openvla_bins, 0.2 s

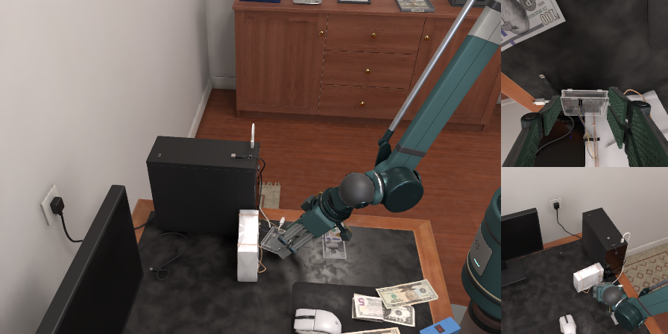R 105 202 1368, -50 48 72, -49 53 -69, 79. Camera 1065, 0 -78 -62

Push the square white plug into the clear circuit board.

129 131 125 126 168 157 114
